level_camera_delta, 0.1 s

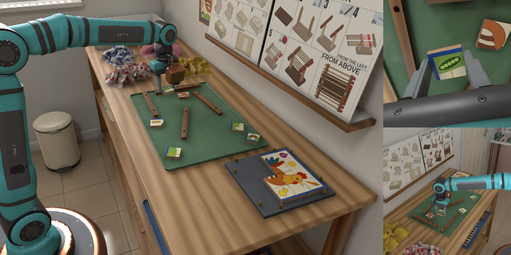R -105 573 1183, 1 100 0, 85 -1 52, 48. Camera 646, 0 55 84, 100 0 0

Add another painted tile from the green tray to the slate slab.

R542491421500479500498
